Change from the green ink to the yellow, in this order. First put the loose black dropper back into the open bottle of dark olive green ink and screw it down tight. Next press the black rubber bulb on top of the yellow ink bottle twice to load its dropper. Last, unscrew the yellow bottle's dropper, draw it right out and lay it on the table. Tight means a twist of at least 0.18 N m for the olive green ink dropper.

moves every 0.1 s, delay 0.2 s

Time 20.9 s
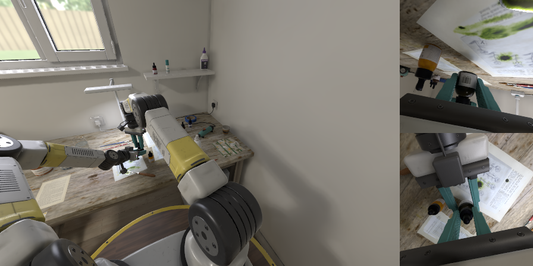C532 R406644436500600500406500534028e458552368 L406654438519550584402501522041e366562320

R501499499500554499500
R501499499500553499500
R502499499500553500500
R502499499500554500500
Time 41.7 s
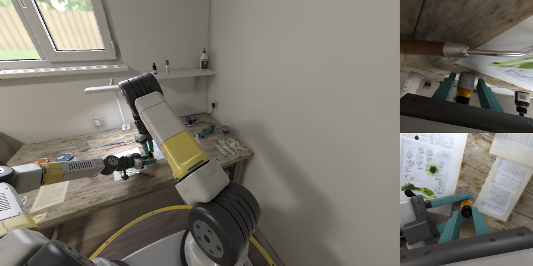C532 R423648427500600500550500586026e458534359 L425662429548550572417500555049e358582312

hold
hold
L501499500501500500490
L501499500501500500490
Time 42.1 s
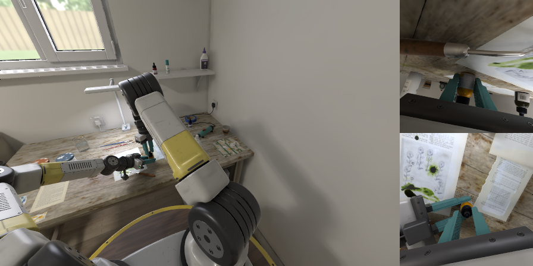C532 R423648427500600500550500586026e458534359 L425661429548550572417501555032e358582312

L501499500500500500490
hold
hold
L501499499
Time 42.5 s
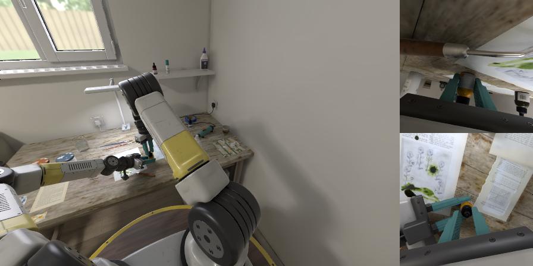C532 R423648427500600500550500586026e458534359 L425661429548550572417500555032e358583312

hold
hold
hold
hold
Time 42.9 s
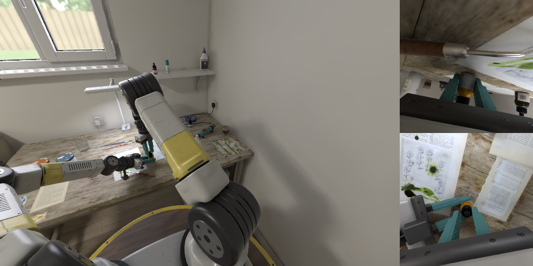C532 R423648427500600500550500586026e458534359 L425661429548550572417500555032e358583312

hold
R501499499500500500474
hold
hold
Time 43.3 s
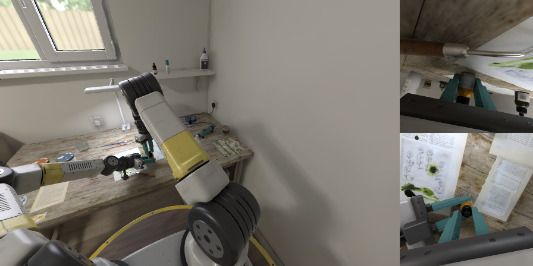C532 R423648427500600500550500586026e458534359 L425661429548550572417500555032e358583312

hold
hold
hold
hold
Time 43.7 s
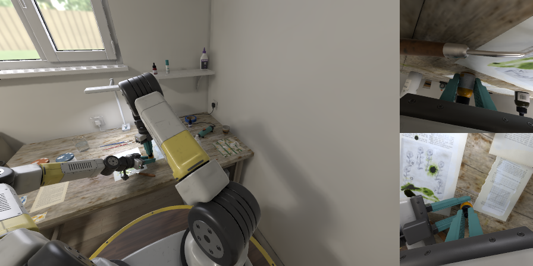C532 R423648427501600500550500586005e458534359 L425661429548550572417500555032e358583312

hold
hold
hold
R501499500500500501514
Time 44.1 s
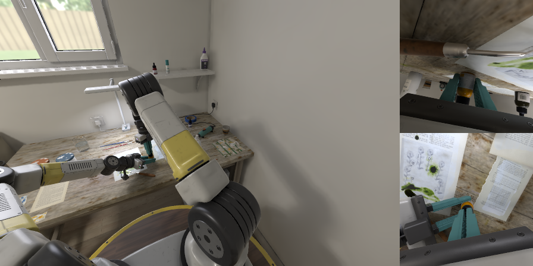C532 R423648427501600500550500586004e458534359 L425661429548550572417500555032e358583312

hold
hold
R500500498500500500500
hold
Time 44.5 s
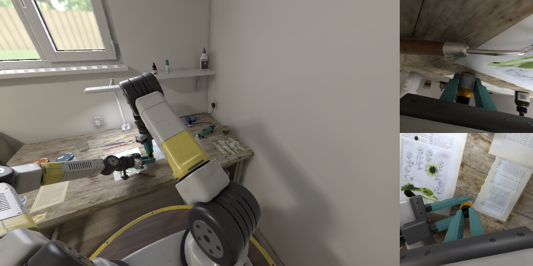C532 R425646428500600500550500586014e460532360 L426660430548550572417500555032e360580313

R501499499
hold
hold
hold
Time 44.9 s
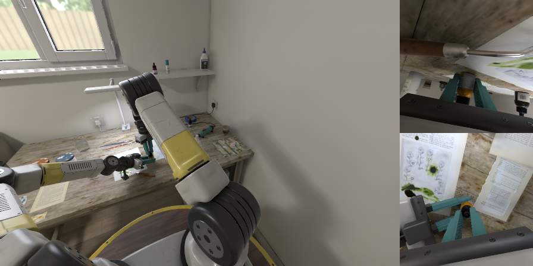C532 R423648427500600500550500586018e458534359 L425661429548550572417500555032e358583312

R501499499500500500482
hold
hold
hold
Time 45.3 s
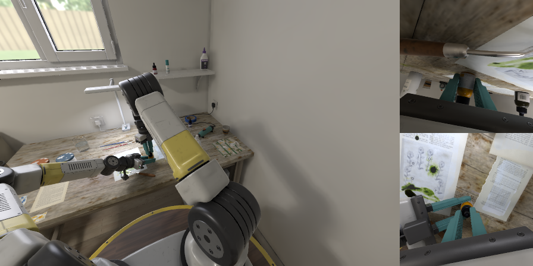C532 R423648427500600500550500586018e458534359 L425661429548550572417500555032e358583312

hold
hold
hold
hold
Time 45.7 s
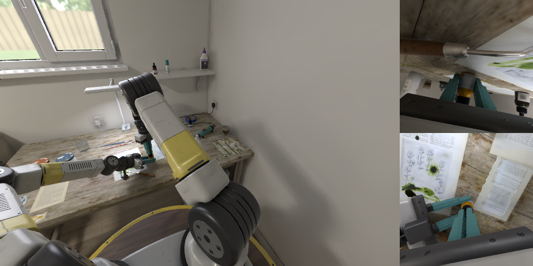C532 R423648427500600500550500586004e458534359 L425661429548550572417500555032e358583312

hold
hold
hold
hold
